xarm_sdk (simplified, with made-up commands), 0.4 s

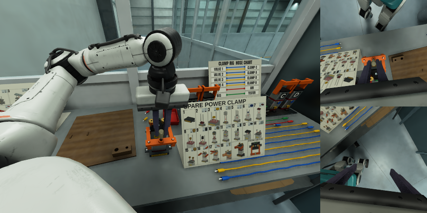R 260 -311 327, 0 0 -100, 0 -100 0, 128. L 354 202 246, 5 5 -100, -69 72 0, 19. Base. Head 36 36. Camera 141 51 540, 65 48 -59, 59 -81 0
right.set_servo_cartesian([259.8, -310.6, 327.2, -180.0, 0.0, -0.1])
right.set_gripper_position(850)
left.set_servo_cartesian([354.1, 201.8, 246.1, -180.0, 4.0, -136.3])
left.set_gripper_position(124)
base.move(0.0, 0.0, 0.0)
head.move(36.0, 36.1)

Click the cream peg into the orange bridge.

right.set_servo_cartesian([259.6, -310.4, 327.4, -180.0, -0.1, -0.1])
left.set_servo_cartesian([354.3, 202.0, 242.2, -179.8, 4.0, -136.2])
left.set_gripper_position(0)
head.move(36.1, 36.1)
